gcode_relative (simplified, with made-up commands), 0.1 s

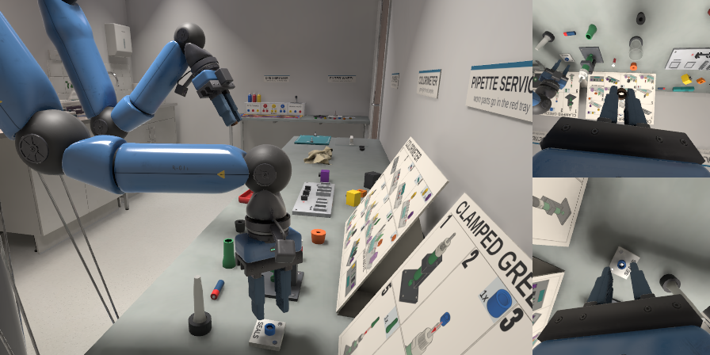R 573 -293 59, 3 -7 -100, -93 -36 0, 33. L 510 89 315, 45 -27 -85, 52 86 0, 16. Base. Camera 532 -776 414, 7 96 -28, 100 -7 0

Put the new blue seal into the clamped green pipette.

T1 G91 G1 X-0.2 Y0.5 Z-5.2
T2 G91 G1 X0.0 Y0.0 Z0.0 A0.0 B0.0 C0.0 S0.0
